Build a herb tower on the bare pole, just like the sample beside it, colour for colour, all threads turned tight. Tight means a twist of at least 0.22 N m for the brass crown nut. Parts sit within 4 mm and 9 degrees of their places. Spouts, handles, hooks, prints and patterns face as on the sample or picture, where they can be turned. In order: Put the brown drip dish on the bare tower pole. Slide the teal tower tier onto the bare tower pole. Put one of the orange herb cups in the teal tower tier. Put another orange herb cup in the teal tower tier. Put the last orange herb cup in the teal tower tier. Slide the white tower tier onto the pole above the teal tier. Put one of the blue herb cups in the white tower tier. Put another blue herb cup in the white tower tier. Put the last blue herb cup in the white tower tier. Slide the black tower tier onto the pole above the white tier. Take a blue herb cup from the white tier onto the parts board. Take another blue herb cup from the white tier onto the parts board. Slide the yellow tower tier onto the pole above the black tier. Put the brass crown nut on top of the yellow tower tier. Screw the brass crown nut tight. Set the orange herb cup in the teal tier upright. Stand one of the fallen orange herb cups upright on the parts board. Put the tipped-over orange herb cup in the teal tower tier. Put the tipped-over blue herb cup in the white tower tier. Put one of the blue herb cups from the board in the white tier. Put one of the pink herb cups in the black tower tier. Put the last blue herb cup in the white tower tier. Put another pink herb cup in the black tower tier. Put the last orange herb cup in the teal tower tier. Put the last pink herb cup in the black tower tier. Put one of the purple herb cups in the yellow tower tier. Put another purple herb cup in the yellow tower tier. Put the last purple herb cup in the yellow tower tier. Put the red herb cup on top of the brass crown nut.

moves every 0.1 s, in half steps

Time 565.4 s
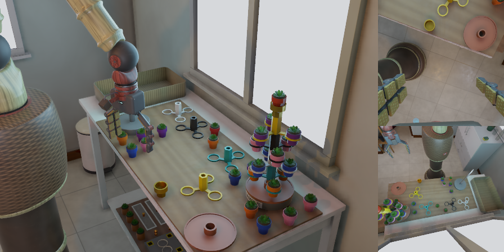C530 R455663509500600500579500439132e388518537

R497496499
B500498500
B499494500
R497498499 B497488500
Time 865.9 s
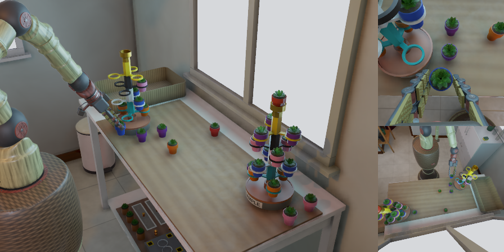C530 R415715637543586528554500416047e363578552

R449402527505504487500
R436408551505506484500
R440414572509508482500
R454422583509508482500
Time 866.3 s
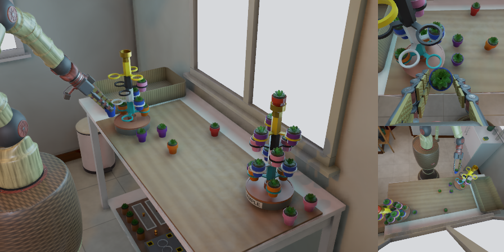C530 R404697646553579530551498414047e357574547

R472444583508506485500
R483468579506504490500
R489490559504502494500
R490498538
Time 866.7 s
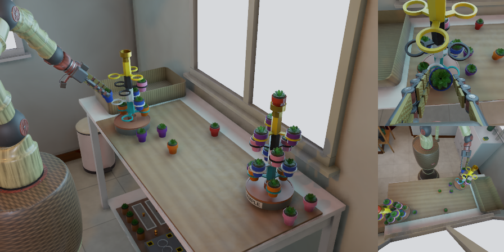C530 R399690662561574530547498412047e355576557

R494500514
hold
R501496497
Re503488514
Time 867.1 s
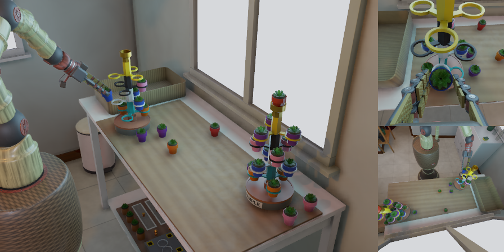C530 R398690664561573531547498412047e354577559

hold
hold
R513504503
R524510508
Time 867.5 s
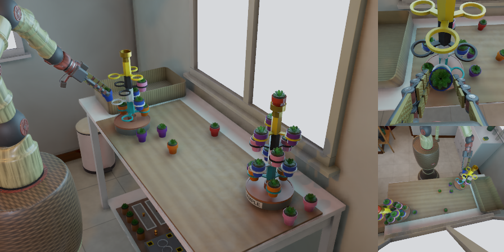C530 R399691665561573531548498412047e355577560

R532512511
R530506512
R521502507
R513504503500498500500
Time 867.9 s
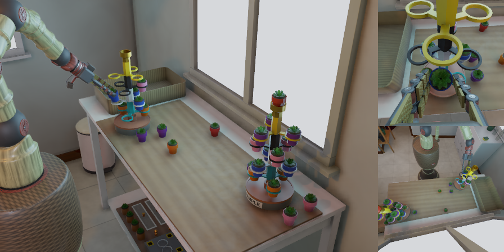C530 R405693668561573531547498412047e357579563

R508512498
R506516499501500502500
R507518501498500505500
R507514501495500509500
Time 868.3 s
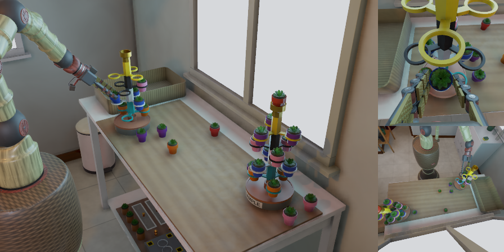C530 R406697668559575531548498412047e358580566

R512512501493500517500
R512510501491500522500
R510508502492500524500
R507506501490500521513
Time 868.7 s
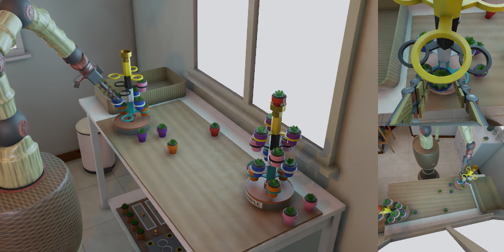C530 R408700670549584526548499412047e361578570

R504502498495500513500
R499498498498500505500
hold
hold
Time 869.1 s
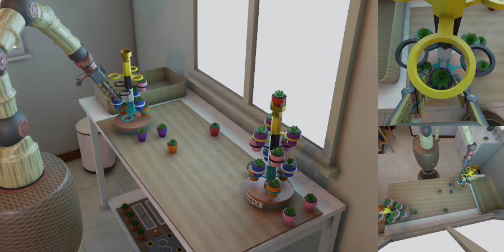C530 R408701670543587523548499412048e363577571

hold
hold
hold
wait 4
R502496495
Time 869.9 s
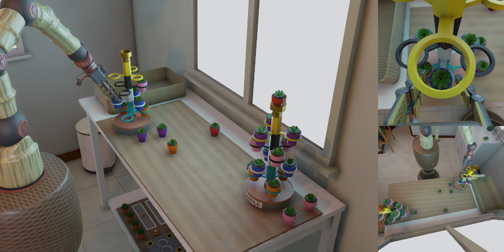C530 R409700670544587523548499412060e363577571

R501496493
hold
hold
hold
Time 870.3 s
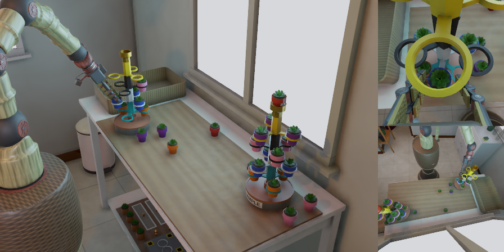C530 R409700669544587524548499412060e363576571

R492488493
R482476486499500503500
R467458469498500505500
R461446452495498509500
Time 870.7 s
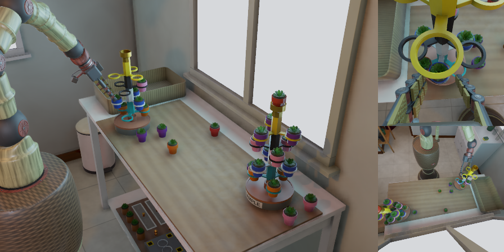C530 R404695666542588523548500413060e362574567

R473444426493498512500
R494452407490498516505
R525470392489498519500
R551486386486496522500
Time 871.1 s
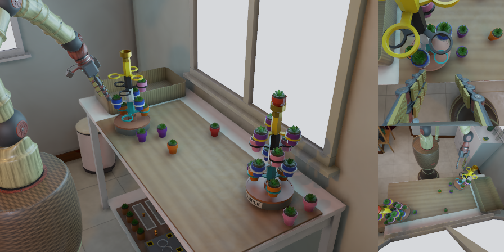C530 R405688647531593518551500414061e361565552

R569504386486498522500
R578512391486498522500
R583516392487498520500
R586516393488498517500
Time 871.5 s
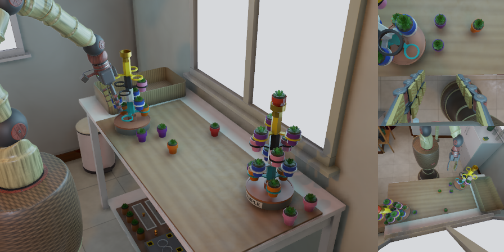C530 R420690626516598511553501415065e366561545

R587516395489498514500
R589518396490498512500
R591518395491498509500
R592518397493498508500
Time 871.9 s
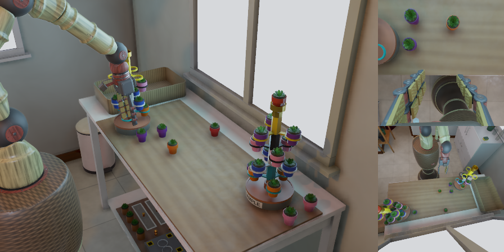C530 R438694606508600506554501416065e373561543

R593514399494498505500
R594516400494498505500
R594514400495498503500
R595516402496498502500
